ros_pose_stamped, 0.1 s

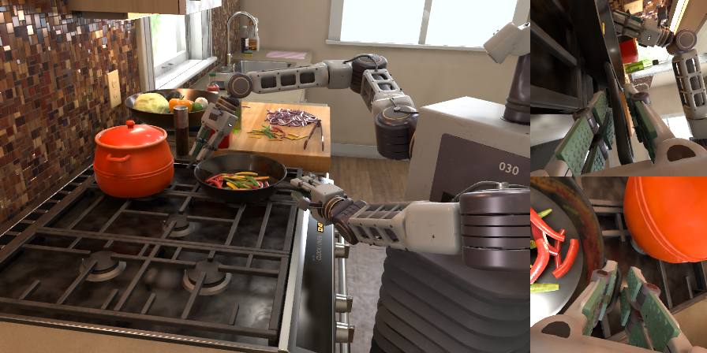R 321 -740 101, 52 -9 -85, 28 -92 27, 17. L 214 -403 91, -20 -97 -10, 4 -10 99, 24. Camera 929 359 592, -56 -72 -41, -80 60 3
right_pose: {position: {x: 0.3212, y: -0.7397, z: 0.1011}, orientation: {x: 0.946, y: 0.175, z: 0.258, w: 0.094}}
right_gripper: {position: 0.0170}
left_pose: {position: {x: 0.2136, y: -0.4030, z: 0.0915}, orientation: {x: 0.738, y: -0.055, z: -0.088, w: 0.667}}
left_gripper: {position: 0.0244}

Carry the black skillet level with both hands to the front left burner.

right_pose: {position: {x: 0.3214, y: -0.7404, z: 0.0967}, orientation: {x: 0.946, y: 0.174, z: 0.258, w: 0.094}}
left_pose: {position: {x: 0.2121, y: -0.4098, z: 0.0913}, orientation: {x: 0.736, y: -0.057, z: -0.087, w: 0.669}}
left_gripper: {position: 0.0027}
